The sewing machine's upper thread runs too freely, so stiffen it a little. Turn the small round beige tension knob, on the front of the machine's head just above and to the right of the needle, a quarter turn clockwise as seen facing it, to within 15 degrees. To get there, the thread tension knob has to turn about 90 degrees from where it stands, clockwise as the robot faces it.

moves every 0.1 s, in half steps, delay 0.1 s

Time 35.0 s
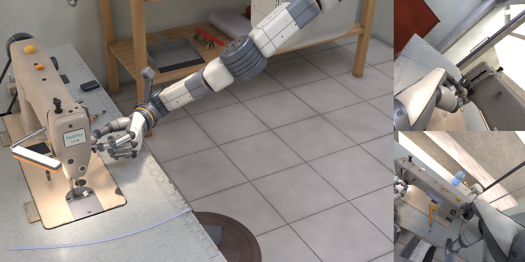C535 R440622565500600500410500456096t515488623i521606624m504606625r487607622l472604602e467603638 L444676491410500456456503590007t518468624i515437625m507455563r490457556l478459551e525642519

Lt498475490i505525489
Lt499493498i502508498
Lt500501500i500499500
Lt500503500i500497500
Lt500506500i500495500m500500501
Lt498507500i500494500m500501505r500501502l501502503
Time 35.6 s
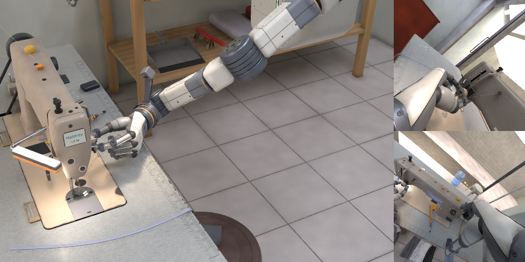C535 R440622565500600500410500456096t515488623i521606624m504606625r487607622l472604602e467603638 L444676491410500456456503590015t518474624i515432625m507455563r490457556l478459551e525642519

Lm500501506r500502506l500502505
Lt498502500i500499500m499500506r500501504l500501504
L502500501m499500506l500500502
L509500505t499499500m500500505r500502503l501500502
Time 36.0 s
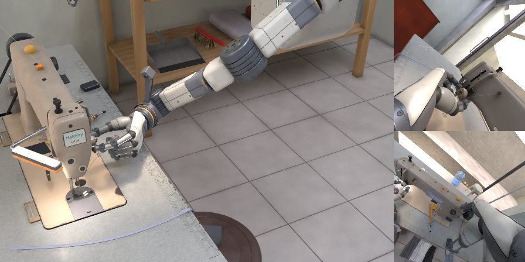C535 R440622565500600500410500456096t515488623i521606624m504606625r487607622l472604602e467603638 L444676491410500456456503590019t516477624i515429625m506456570r490459561l478460555e526642519

L517498510m500501503r501502504
L528498516t499500500m500500502
L538496519r500500502l500500502
L546490523e513488473
